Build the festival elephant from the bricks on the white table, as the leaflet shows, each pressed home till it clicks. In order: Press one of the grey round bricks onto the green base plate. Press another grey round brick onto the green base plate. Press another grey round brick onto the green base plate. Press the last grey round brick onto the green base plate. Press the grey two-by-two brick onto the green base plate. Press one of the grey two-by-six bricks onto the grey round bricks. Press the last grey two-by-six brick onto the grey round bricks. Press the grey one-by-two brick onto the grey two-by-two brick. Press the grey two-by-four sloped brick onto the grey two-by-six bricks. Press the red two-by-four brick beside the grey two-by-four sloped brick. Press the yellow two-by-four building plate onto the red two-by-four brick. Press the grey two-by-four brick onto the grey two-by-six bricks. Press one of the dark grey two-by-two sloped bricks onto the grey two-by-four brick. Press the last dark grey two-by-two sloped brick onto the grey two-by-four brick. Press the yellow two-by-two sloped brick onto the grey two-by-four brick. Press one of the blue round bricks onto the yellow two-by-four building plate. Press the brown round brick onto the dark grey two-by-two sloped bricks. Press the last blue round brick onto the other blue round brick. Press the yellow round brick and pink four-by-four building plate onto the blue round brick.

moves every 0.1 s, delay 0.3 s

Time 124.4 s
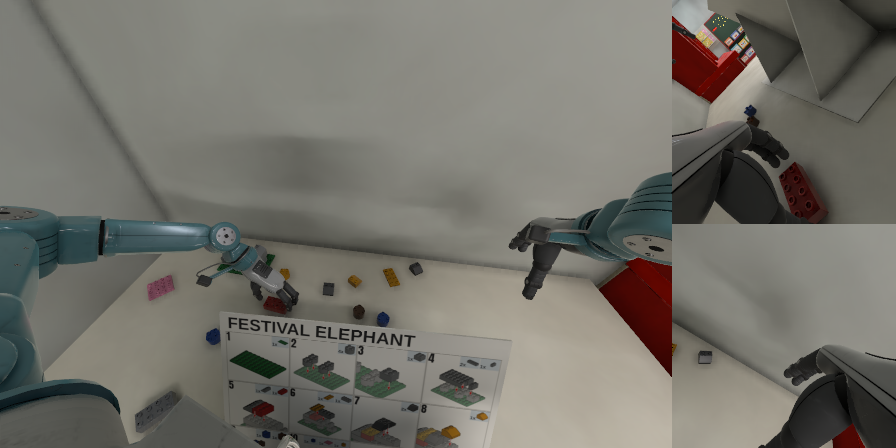C540 R587581317500600500540500592096t515488623i521606624m504606625e625539238 L460639333500600500403500526076t515499624i524408625m506408625e391554304

hold
L500500500
Lt500497500i500503500m500503500
Lt500491500i500508500m500508500
Lt500487500i500512500m500512500
Lt500488500i500511500m500511500
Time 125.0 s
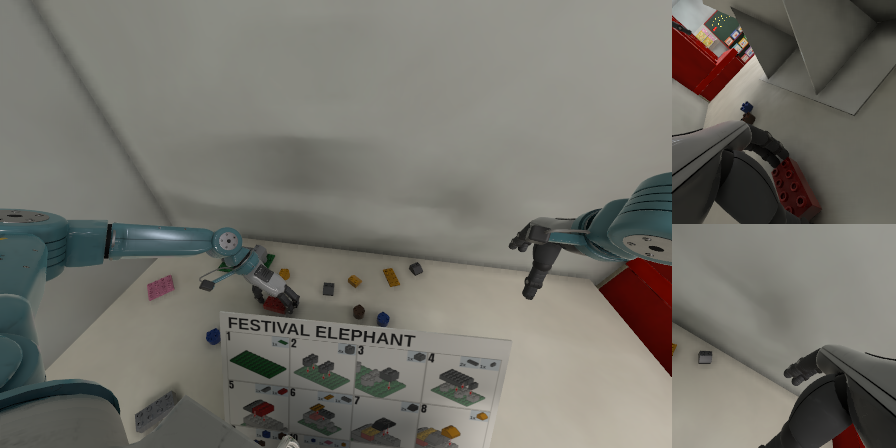C540 R587581317500600500540500592096t515488623i521606624m504606625e625539238 L460642333500600500403500526075t515499624i524408625m506408625e392555304

Li500503500m500503500
Lt501477497i499508499m500508498
Lt502464493i498514498m500514496
Lt503465493i498516498m500516496
Lt503463492i499520498m499519496
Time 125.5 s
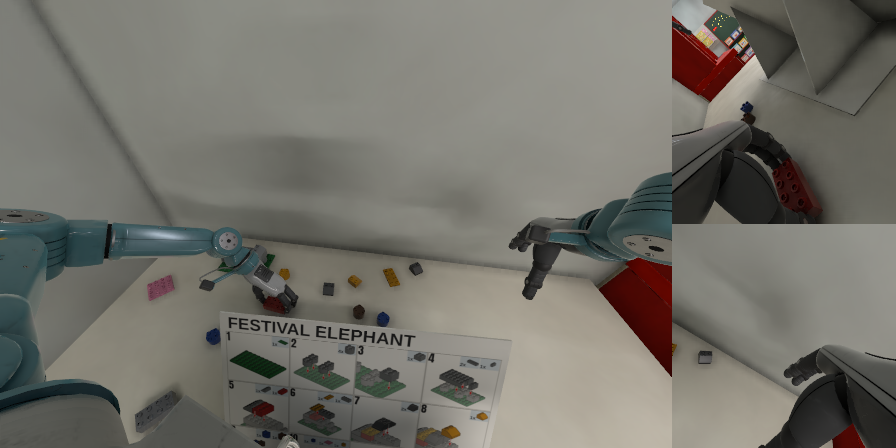C540 R587581317500600500540500592096t515488623i521606624m504606625e625539238 L460641333500600500403500526059t515490624i524417625m506416626e392555304

hold
hold
Lt503463491
hold
L500499501t503464492i498518498m500517496
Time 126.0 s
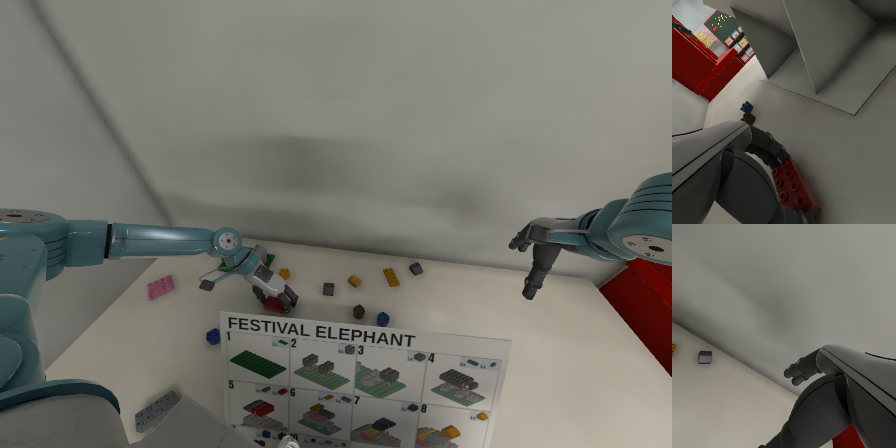C540 R587581317500600500540500592096t515488623i521606624m504606625e625539238 L460641333500600500403500526057t515489624i524417626m506417625e392555304

L500492504500497500500
L499483508500493500500t503466493i499518498
L497478517499485501500t503467493i499517498
L495476525499478501500t502468493m499516496
L494476532500472500500
L493478535500468500500i499516498
L492481536500467500500
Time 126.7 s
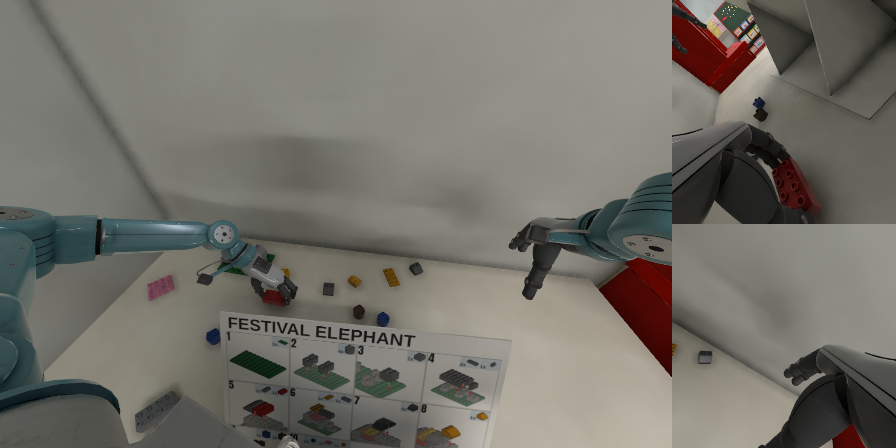C540 R587581317500600500540500592096t515488623i521606624m504606625e625539238 L459634339500600499400500510057t515489625i524417626m507417625e389551302

L490484535500466500500
L486487532501466500500
L481490529501466500500t502469494m500515497e496492496
L476493524500467500500
L471495521500467500500
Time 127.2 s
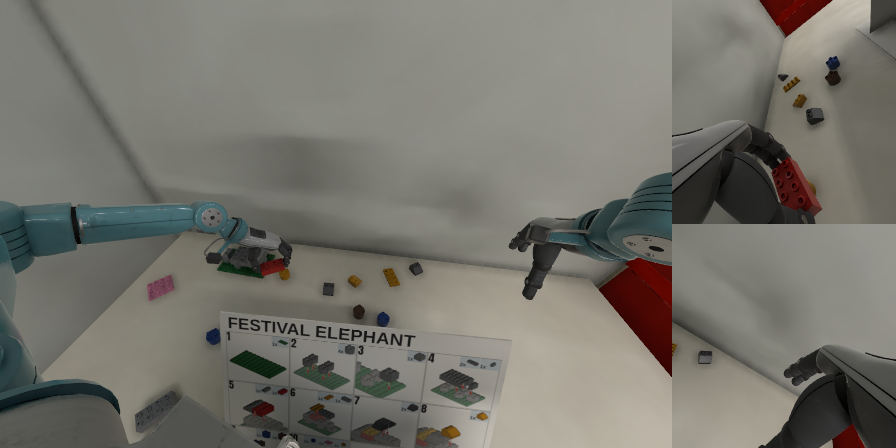C540 R587581317500600500540500592096t515488623i521606624m504606625e625539238 L455624357500600499412499452057t515489624i524417626m506417625e387548300

L468499517500469500500
L469500514501472500500
L473502510501476501500
L478504507500481500500
L484506505500487500500
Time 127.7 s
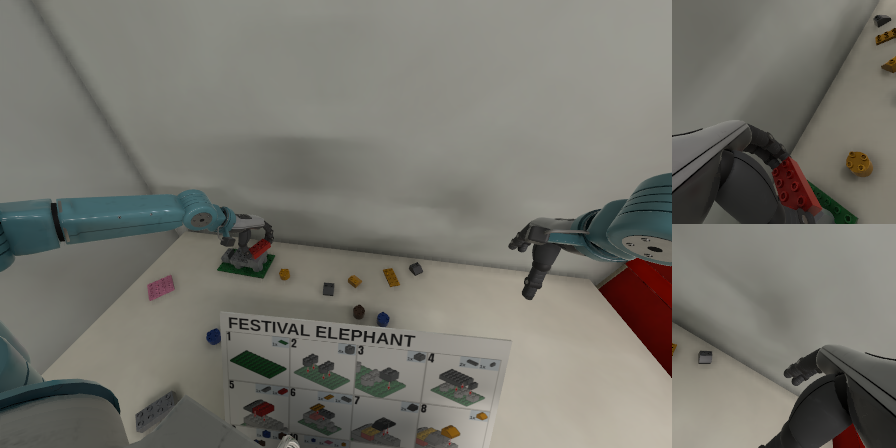C540 R587582317500600500540500592096t515488623i521606624m504606625e625539238 L440621369500600499455499411057t515489624i524417626m507417625e384546297

L489506503500492500500
L495504501
hold
hold
L501502500500500501500
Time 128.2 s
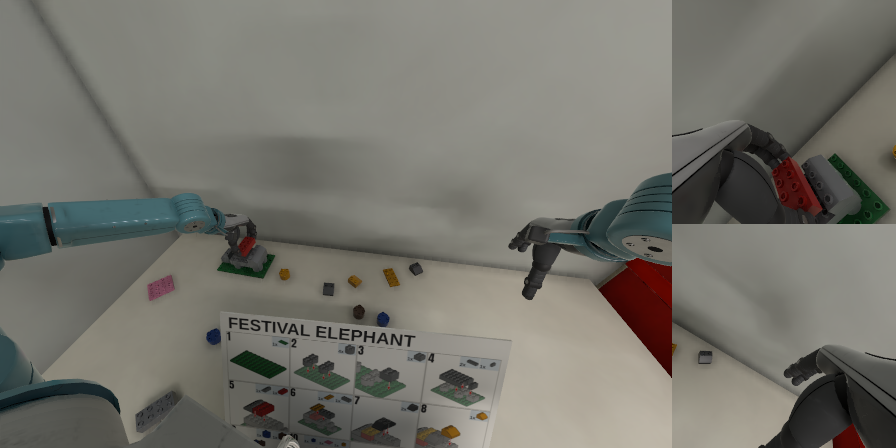C540 R587582317500600500540500592096t515488623i521606624m504606625e625539238 L431623372500600500480500402057t515489624i524417626m506417625e384546296

L501504499500499501500
L500508499
L500510500
L500509500
L500507500
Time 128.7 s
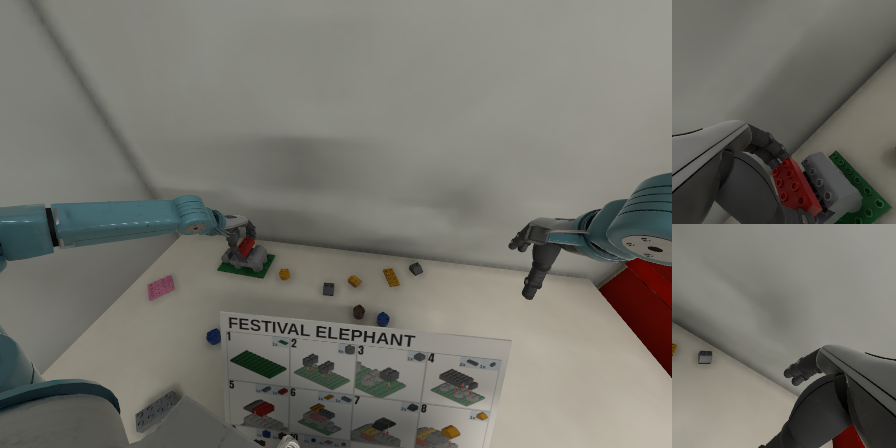C540 R587582317500600500540500592096t515488623i521606624m504606625e625539238 L431625372499600500481500402057t515489624i524417626m506417625e384547297

L501505500
L502504500
L502503500
L501502499
L500502499
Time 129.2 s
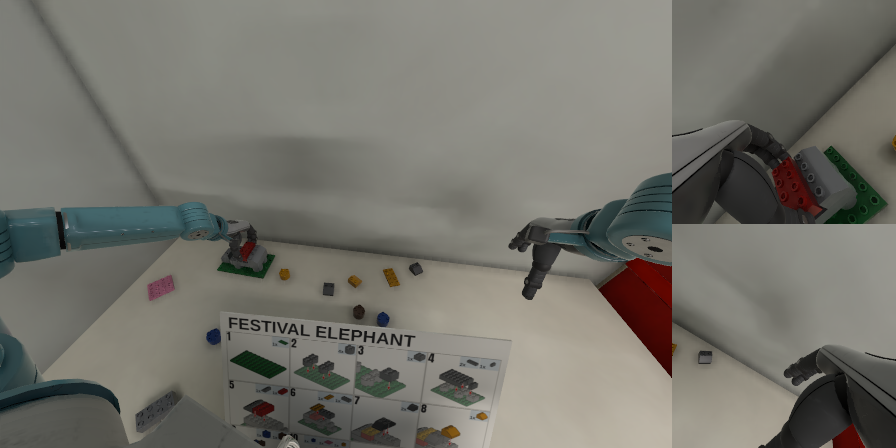C540 R587582317500600500540500592096t515488623i521606624m504606625e625539238 L431629372499600500481500402057t515489624i524417626m506417625e385548298

L500502499
L500502500
L500501501
L500502501
L500502500
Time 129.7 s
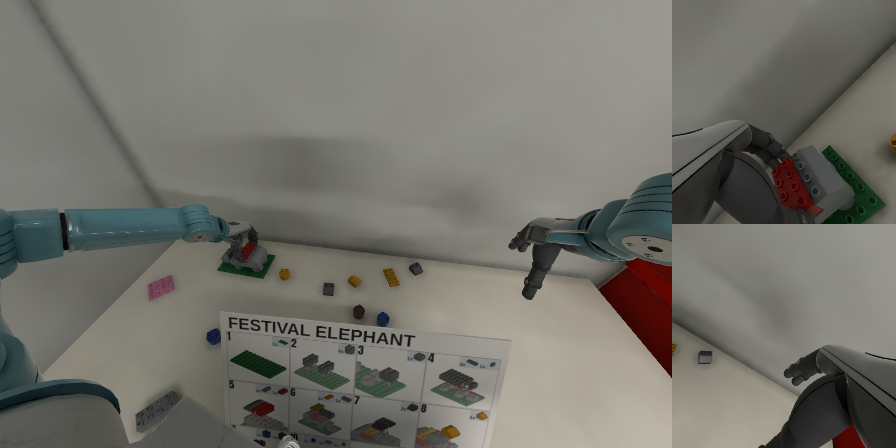C540 R587582317500600500540500592096t515488623i521606624m504606625e625539238 L431630372499600500481500402057t515490624i524417626m507417625e385548298

L500504499
L500506500
L500506500
hold
hold
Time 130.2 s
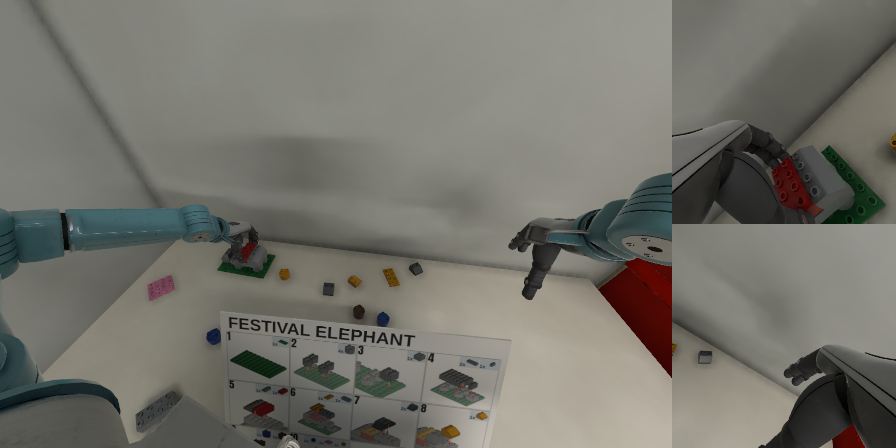C540 R587582317500600500540500592096t515488623i521606624m504606625e625539238 L431630372499600500481500402057t515490624i524417625m506417625e385549299

L500504499t501484499i499508500m500507499
L500502499t500499500i500499500m500500501
L500501499t500501500m500499500
L500500500t500501500i500499500m500499500
L500500500t500502500i500499500m500498500
Lt500502500i500498500m500498500
Lt500508500i500492500m500492500
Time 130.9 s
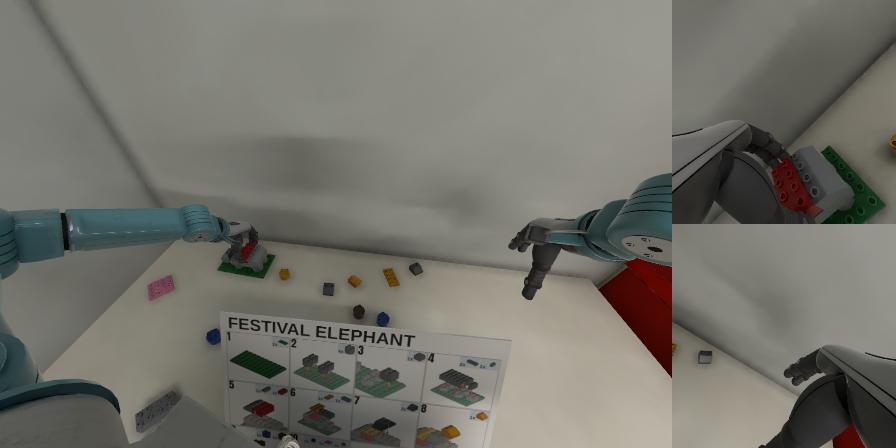C540 R587582317500600500540500592096t515488623i521606624m504606625e625539238 L431630372499600500481500402062t515492624i524415625m507415626e385548298

Lt500506500m500494500
Lt500503500i500497500m500497500
L500497500
L500493500t500499500
L500489500501500499500
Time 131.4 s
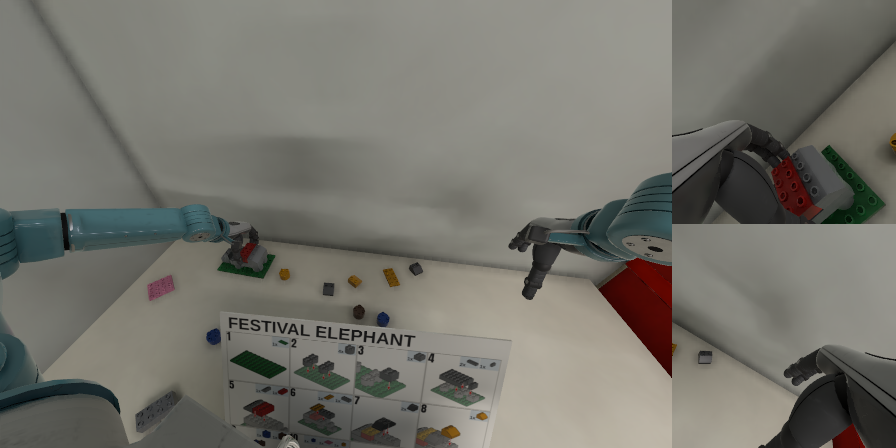C540 R587582317500600500540500592096t515488623i521606624m504606625e625539238 L431630372499600500481500402075t515499624i524408626m507408626e385548298

L499485500
L500486503t500495500i500504500m500505500
L502492508
L503498513t500495500i500504500m500505500
L503500515t500499500i500499500m500501500
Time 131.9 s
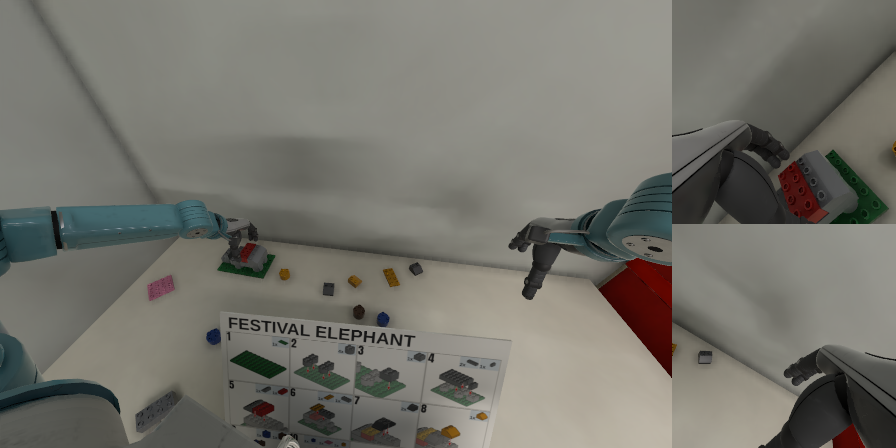C540 R587582317500600500540500592096t515488623i521606624m504606625e625539238 L431625372500600501481501402074t515498624i524409626m507409626e384547297

L502500515t500492500i499504500m500504499
L502500513t500499500i500502500m500502500
L502502509t500495500i500503500m500504500
L501506505t500502500m500499500
L500508502t500501500m500499500
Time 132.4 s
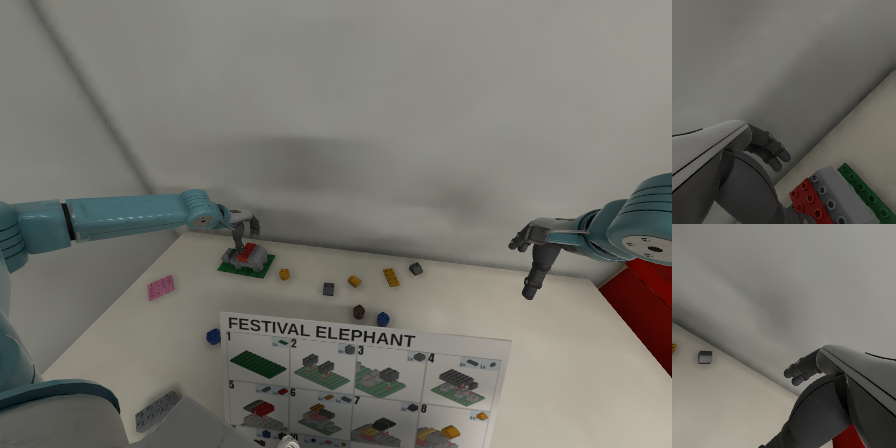C540 R587582317500600500540500592096t515488623i521606624m504606625e625539238 L433623379500600500481500402060t515490625i524414626m507416625e388548301

L500508501t500502500e503499504
L500507500
L500507500
L499510499
L499512499
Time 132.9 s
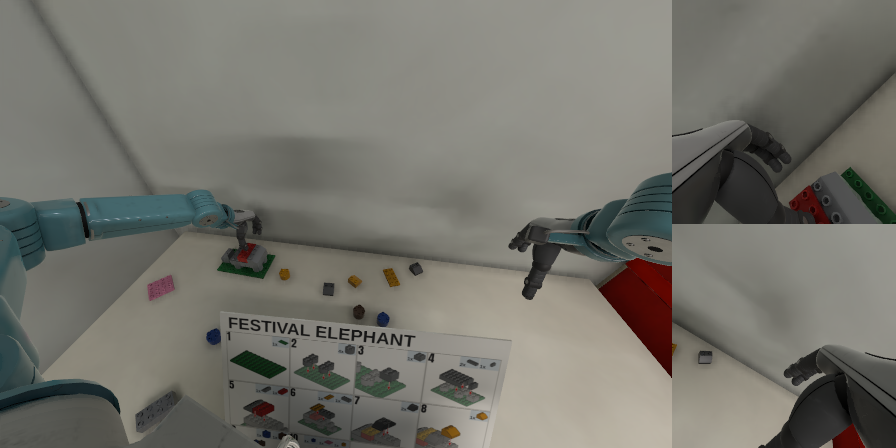C540 R587581317500600500540500592096t515488623i521606624m504606625e625539238 L433626381500600501481501402060t515491624i524416626m507416625e389548303

L498514499
L498517499t502498500
L498516498
Lt503497501
L497515498t504497501
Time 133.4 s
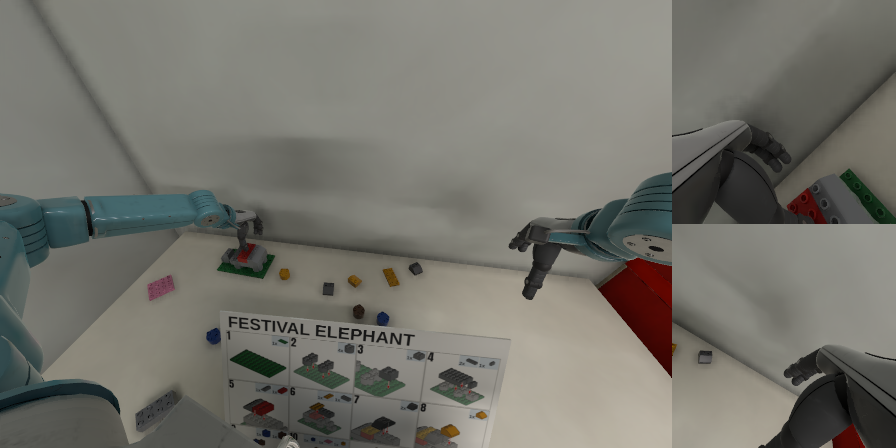C540 R587581317500600500540500592096t515488623i521606624m504606625e624539238 L433627382501600500481500402062t513493624i524416626m507416625e390549305

Lt505497501
hold
L497513498t506496501
L497509498
L497504499
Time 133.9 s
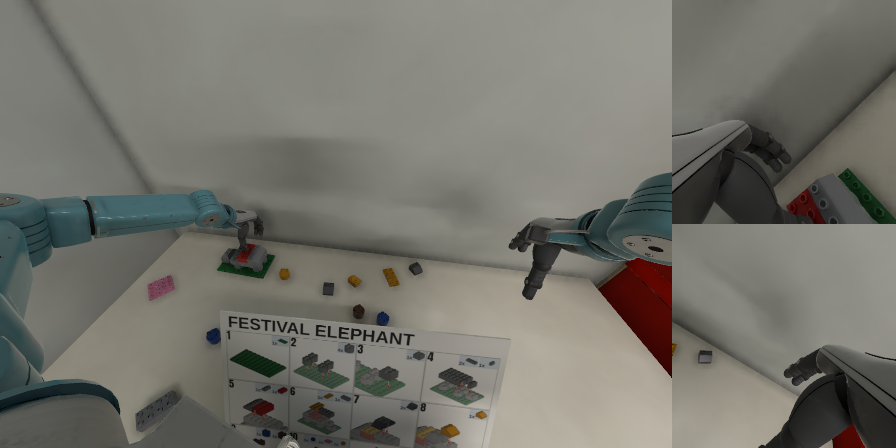C540 R587581317500600500540500592096t515488623i521606624m504606625e624539239 L434627382500600499480499402061t513492624i524416626m507416625e390549305

L498499500t506498501
L500493500
L500487500t503499501
L502484497501501500500t498501500
L505486493500504500500t496502500
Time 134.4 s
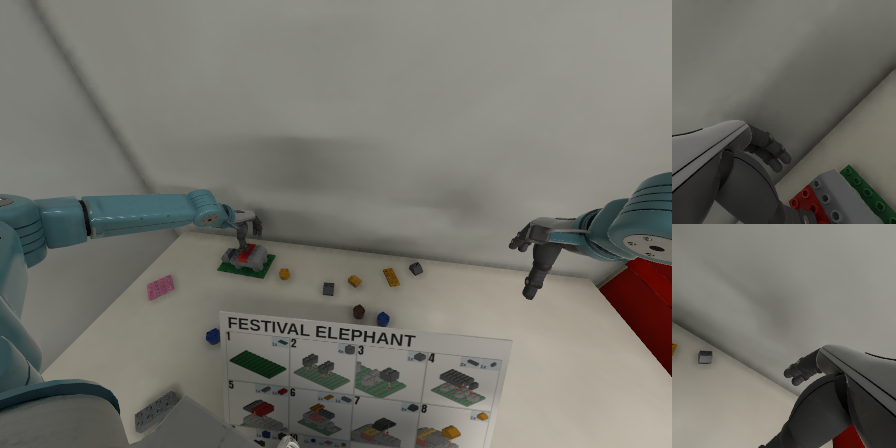C540 R587581317500600500540500592096t515488623i521606624m504606625e625539238 L433626381500600499480499402058t519489625i524416626m507416625e389548303

L511490489500507500500t496502499
L516493486500509500500
L517496486500508500500
L515499489500506500500
L510500493500504499500
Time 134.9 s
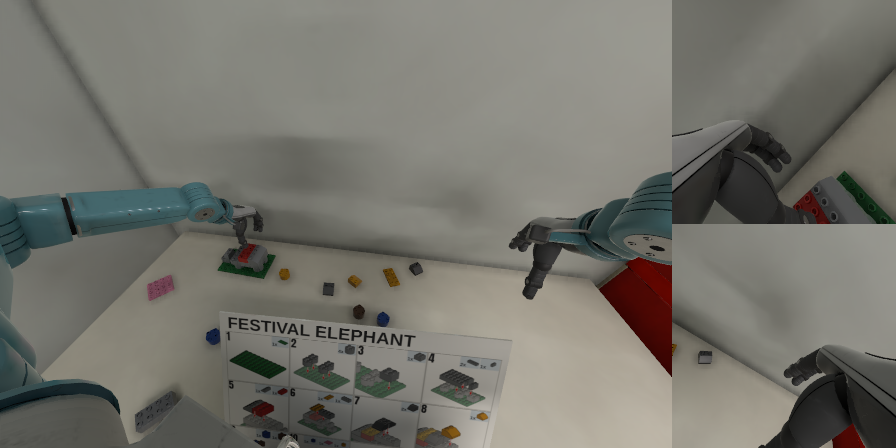C540 R587581317500600500540500592096t515488623i521606624m504606625e625539238 L439619376500600500470500405060t515490624i524416626m507416625e387546300

L505500497
hold
hold
Lt500501500i500499500m500501500
Lt500505501i498493501m499512496
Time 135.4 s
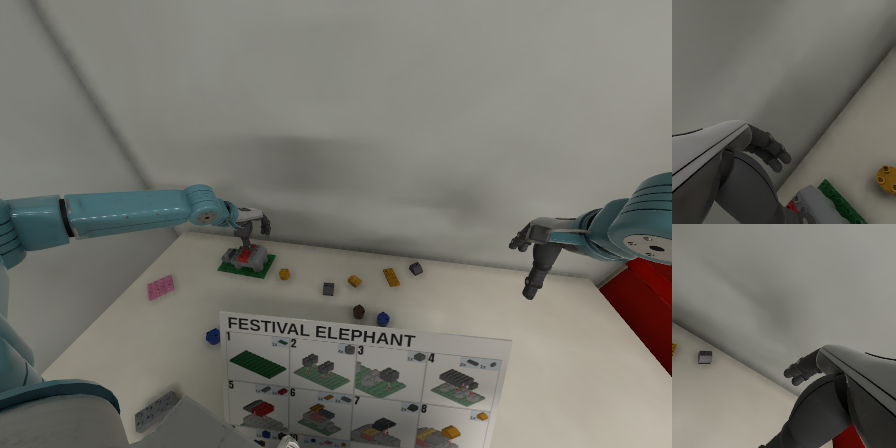C540 R587581317500600500540500592096t515488623i521606624m504606625e625539238 L442619373501600500466501406060t515491624i524416626m507416625e386546300

Lt500513500i495486500m498529481
Lt500517499i494484499m499534463
Lt500516498i494487497m501525461
Lm501511474
Lt500504499
Lm500501493
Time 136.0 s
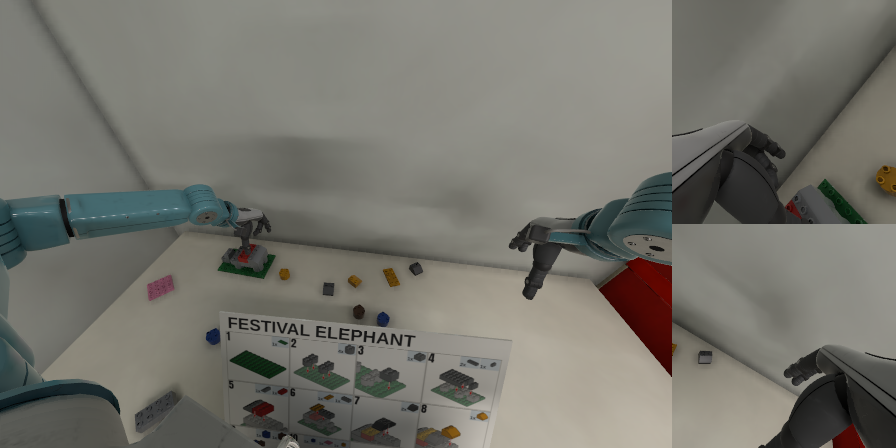C540 R587581317500600500540500592096t515488623i521606624m504606625e625539238 L442619373501600500466501406069t515508624i517397625m505453589e386546300

hold
hold
hold
hold
hold
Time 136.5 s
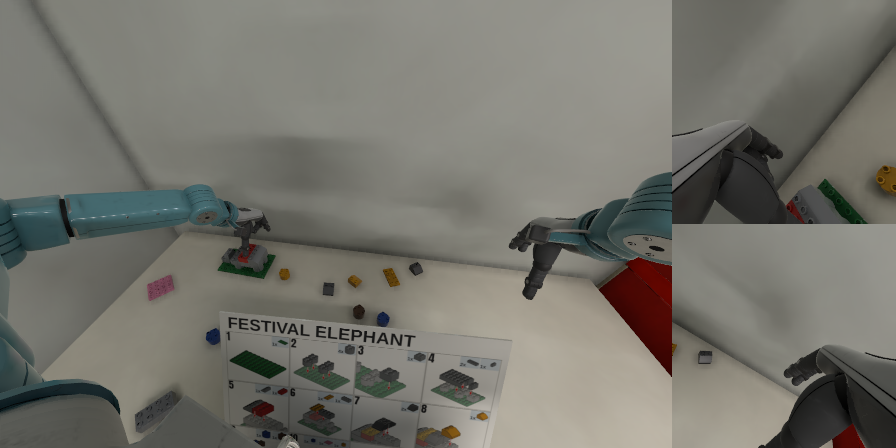C540 R587581317500600500540500592096t515488623i521606624m504606625e625539238 L442619373501600500466501406070t515512623i516399625m506456575e386546300

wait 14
L508500499500502501500t500490501i499504500
L518500498500505501500t500484501i499510500
L529502496500508500500t500485499i500509500
L538504494499511500500t500488493i500506498
L547507493499514500500t500488485i500507490e521504521
L553509492500515500500t501490485i501511483e525505523
L556509492500515500500t500496491i501510484e529507524
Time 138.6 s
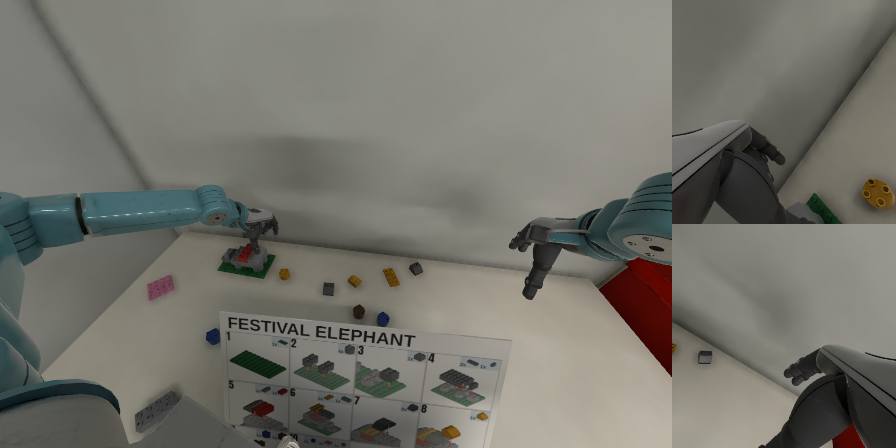C540 R587581317500600500540500592096t515488623i521606624m504606625e625539238 L454620372500600500455500411046t515494622i515410626m506456575e391548305

L556510491500516500500t500496495i500502492e531508523
L556508492500516500500t500497498i500502497e533507522
L556508492500516500500t500496500i500503499m500500499e537508521
L556508491500516499500t500499500i500501500e539507519
L556507491500516499500i500501500
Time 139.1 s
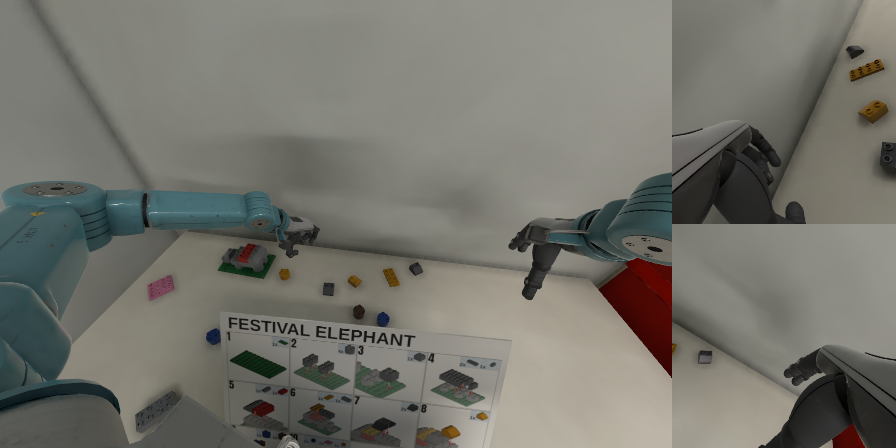C540 R587581317500600500540500592096t515488623i521606624m504606625e625539238 L483625367499600500431499427028t516483607i516422608m506456575e407551317

L556506492500516500500
L556506492501516500500
L556507491501515499500m500500501
L554507491500515499500
L549506492500514500500e547507502
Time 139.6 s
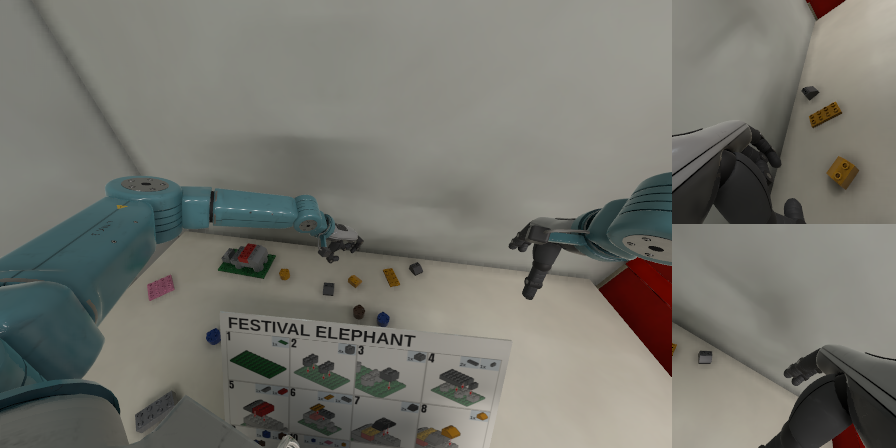C540 R587581317500600500540500592096t515488623i521606624m504606625e625539238 L514629363499600500413499451026t516482607i516425607m506456574e430555326

L544505494500512500500e543507498
L536505496500510499500e536509495
L528506496500508499500
L518507497501506500500
L512506498501503500500
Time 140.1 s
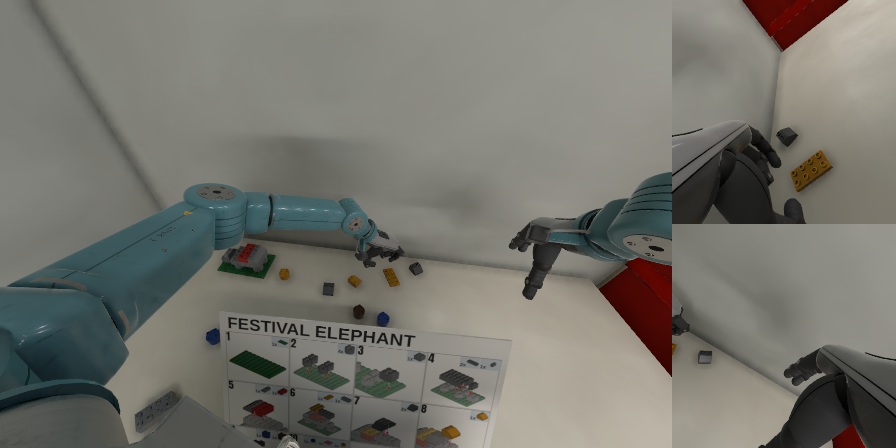C540 R587581317500600500540500592096t515488623i521606624m504606625e625539238 L539632359500600499404499474026t516482607i516425607m506456575e454560326

hold
hold
L500500500
hold
hold
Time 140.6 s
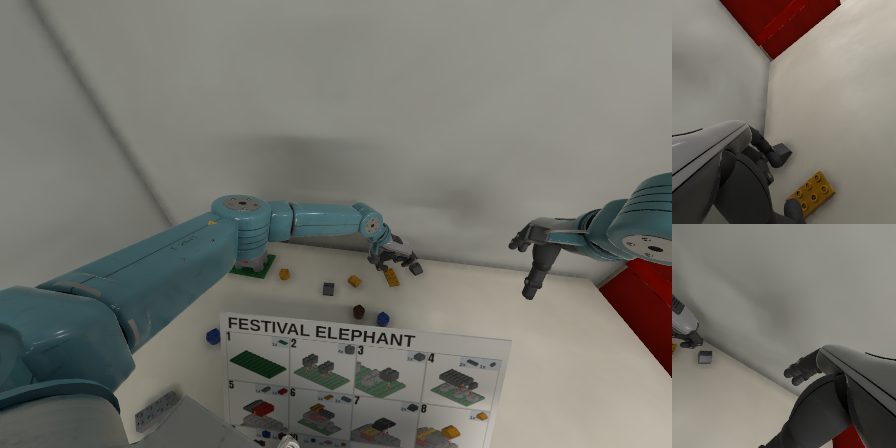C540 R587581317500600500540500592096t515488623i521606624m504606625e625539238 L545634358500600500402500479026t516482607i516425607m506456575e461563324

L500500500500501500500e502493502
Le505486503
Le506484503
Le506484502
L500500500e506485502
Le507487501
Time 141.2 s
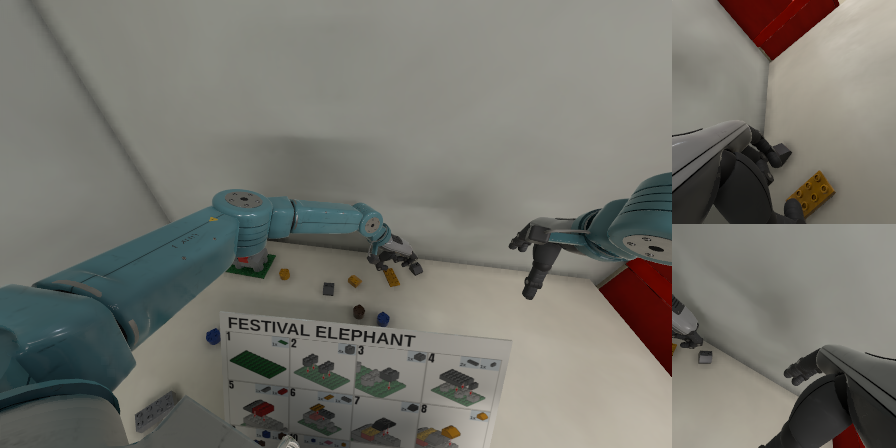C540 R587581317500600500540500592096t515488623i521606624m504606625e625539238 L545634358500600500402500480026t516482607i516425607m506456575e462559325

hold
hold
hold
hold
L499506501
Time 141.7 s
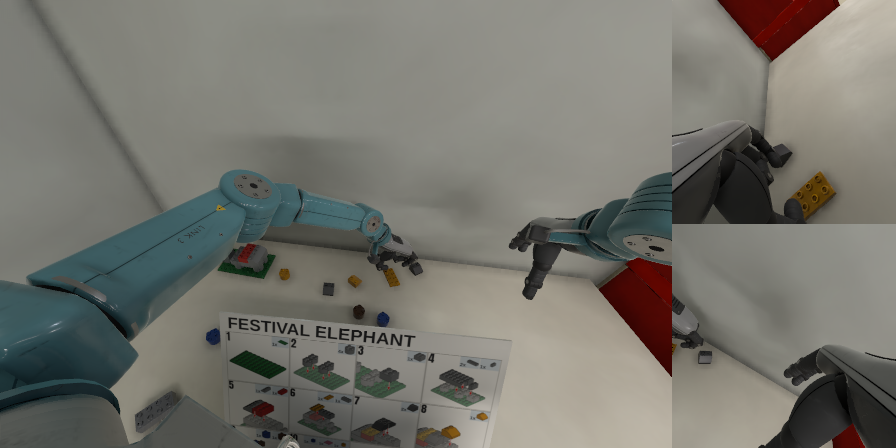C540 R587581317500600500540500592096t515488623i521606624m504606625e625539238 L545634358500600500402500480026t516482607i516425607m506456575e465554326

L498512502
L498516502
L499518501
L500519500
L501518500
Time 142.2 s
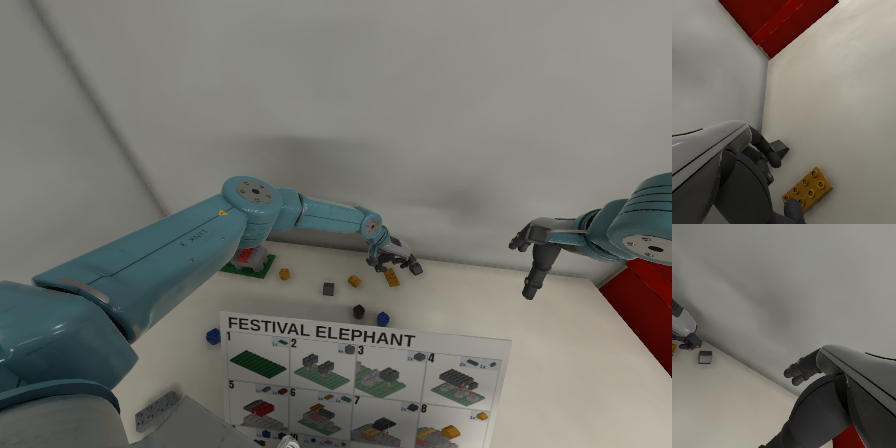C540 R587581317500600500540500592096t515488623i521606624m504606625e625539238 L544638359500600500402499480026t516482607i516425607m506456575e465558325

L500516500
L500512500
L500506500
hold
Lt500497500i500502501
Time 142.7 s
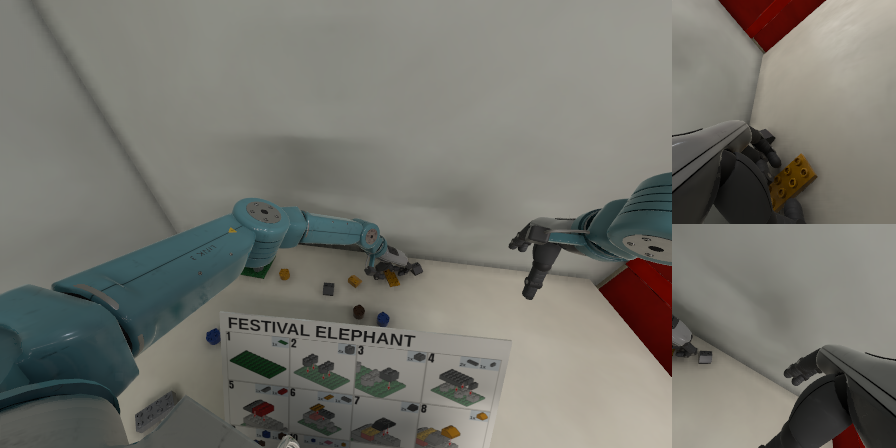C540 R587581317500600500540500592096t515488623i521606624m504606625e625539238 L544647359500600500402500480026t516482607i516425607m506456575e468565322

Lt501495500i501504501
L499502500500500500500i501505501
Li501505501
Li500505500
Li500505500
Lt500497500i500505500
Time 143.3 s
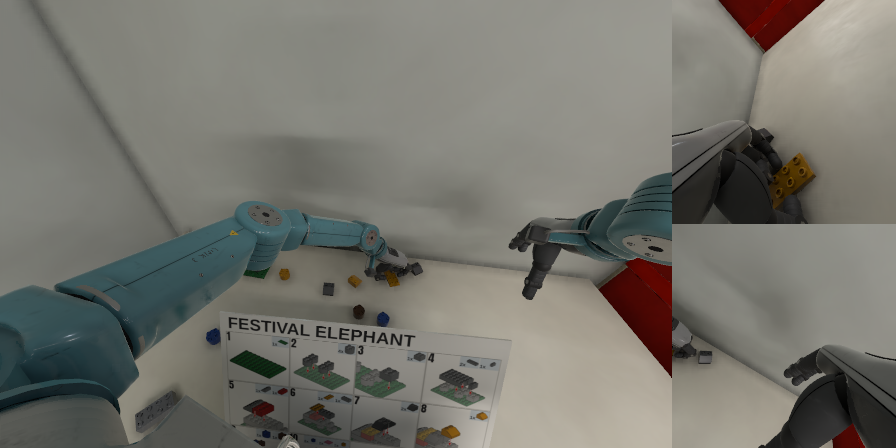C540 R587581317500600500540500592096t515488623i521606624m504606625e625539238 L545647359500600500402500480020t517477607i517429607m506456575e468566322

Lt500501500i500501500
Lt500498499i500502499m500500498
Lt500496498i500504498m500500497
Lt500496499m500500497
Lt500496499i501505499m500500497
Lm501500497
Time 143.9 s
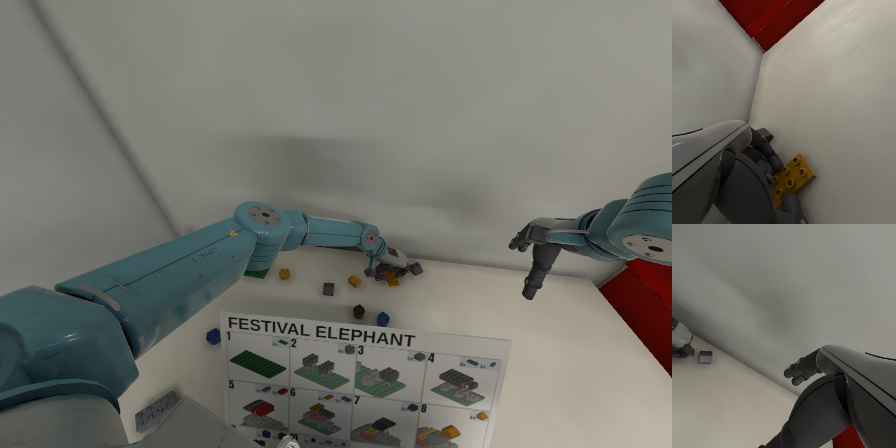C540 R587581317500600500540500592096t515488623i521606624m504606625e625539238 L544647359500600500402500480016t517476606i517433607m506456573e468566322

Lm501500497
Lm500500497
L500501500
L500498500m500500497
L500494500
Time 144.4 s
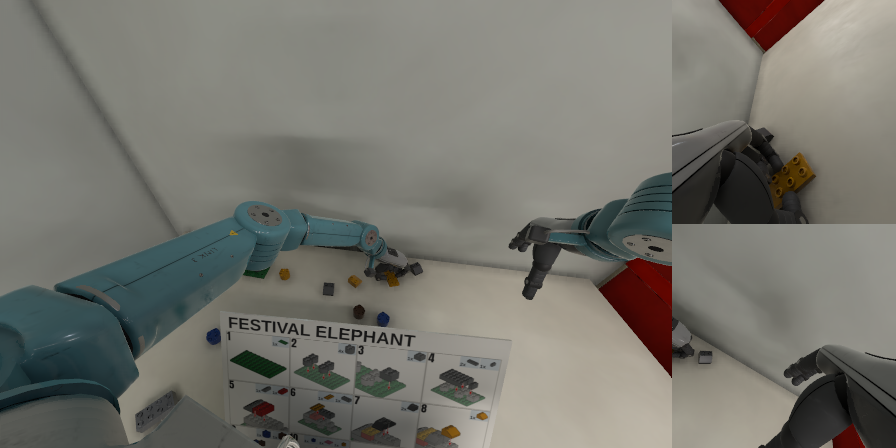C540 R587581317500600500540500592096t515488623i521606624m504606625e625539238 L544647359500600500402500480016t517475606i518433607m507456568e468566322

L500490500m500500497e498488505
L499490500
L493489501500501500500
L484489502m500499499
L470488504500503500500
